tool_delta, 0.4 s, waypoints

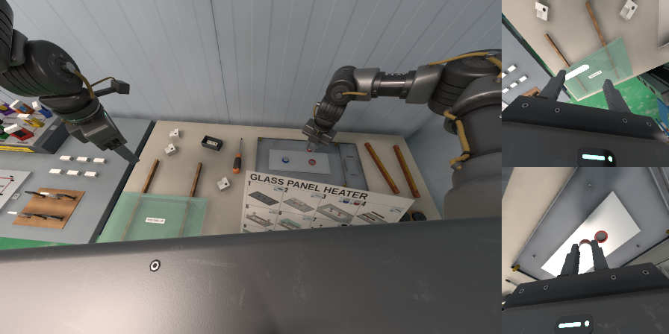R 257 580 427, 0 100 0, 79 0 -61, 23. L -324 356 255, 0 100 0, 67 0 -74, 70. Base. Camera 1508, 0 87 49, 100 0 0

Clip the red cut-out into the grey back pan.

R491541518499499495478 L500499500
